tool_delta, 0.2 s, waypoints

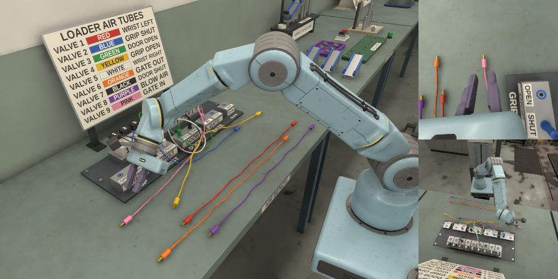R -219 536 586, -38 71 -59, -85 0 53, 19. Base. Camera 1472, -2 57 82, 100 3 0

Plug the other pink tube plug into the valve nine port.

R489496514495512504500 B500500500
